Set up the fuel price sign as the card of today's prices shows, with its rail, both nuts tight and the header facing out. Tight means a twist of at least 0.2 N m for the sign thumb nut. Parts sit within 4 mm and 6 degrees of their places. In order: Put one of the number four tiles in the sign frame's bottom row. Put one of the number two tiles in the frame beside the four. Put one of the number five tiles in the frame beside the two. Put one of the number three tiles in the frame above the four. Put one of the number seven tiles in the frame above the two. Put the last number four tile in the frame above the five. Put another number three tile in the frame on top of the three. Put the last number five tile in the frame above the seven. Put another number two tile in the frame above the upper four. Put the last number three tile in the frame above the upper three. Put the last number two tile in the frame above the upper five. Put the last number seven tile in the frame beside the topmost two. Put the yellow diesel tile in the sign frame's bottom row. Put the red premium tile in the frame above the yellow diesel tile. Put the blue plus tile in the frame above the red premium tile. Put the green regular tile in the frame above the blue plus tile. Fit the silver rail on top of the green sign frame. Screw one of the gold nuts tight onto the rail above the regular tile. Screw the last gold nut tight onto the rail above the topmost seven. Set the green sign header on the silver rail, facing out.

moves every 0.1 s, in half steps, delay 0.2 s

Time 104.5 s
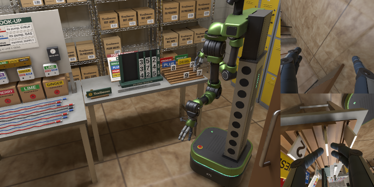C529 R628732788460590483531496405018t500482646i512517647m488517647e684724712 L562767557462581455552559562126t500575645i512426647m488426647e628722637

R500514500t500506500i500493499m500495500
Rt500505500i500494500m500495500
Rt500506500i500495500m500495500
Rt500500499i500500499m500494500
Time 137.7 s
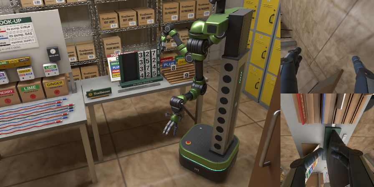C529 R538691800475593471548486414018t500482645i512517646m488517646e609698764 L537768574462581455552559562126t500575645i512426647m488426647e604722654

hold
R519506506
R541514511500502503500
R575526523502506504500
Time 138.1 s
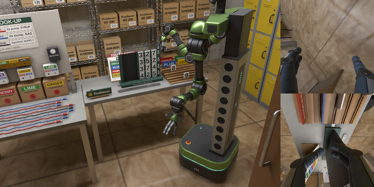C529 R538691800475593471548486414018t500482645i512517646m488517646e609699764 L538767574462581455552559562126t500575645i512426647m488426647e604722654

R606536533502508507500
R632546540503510508500
R648554543503510508500
R655556544503512508500
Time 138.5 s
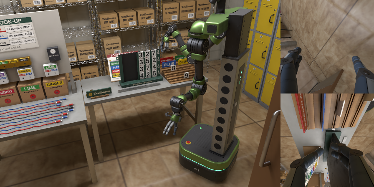C529 R548695803473592473547488412018t500482645i512517646m488517646e616703764 L538768574462581455552559562126t500575645i512426647m488426647e604722654

R658558543503512508500
R659554542503514508500
R658552541503516505500
R650552537503516505500
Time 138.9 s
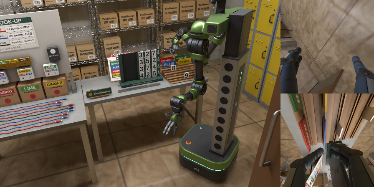C529 R571704811466591476541492409018t500482645i512517646m488517646e634713761 L538767574462581455552559562126t500575645i512426647m488426647e604722654

R636556532503514503500
R601556524503510503500
R565552514502506501500
R532536506
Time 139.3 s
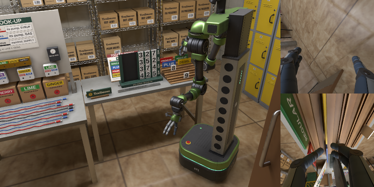C529 R596712818461590481534495406018t500482645i512517646m488517646e649719754 L538767574462581455552559562126t500575645i512426647m488426647e604722654

hold
hold
hold
hold
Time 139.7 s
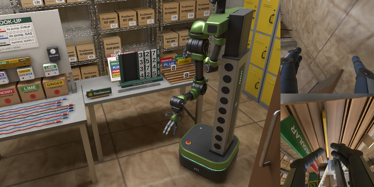C529 R604719820460590482531495405018t500482645i512517646m488517646e653721749 L538767574462581455552559562126t500575645i512426647m488426647e604722654

hold
hold
R500500497
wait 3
R501514498
R501528498500502500500
R503544497
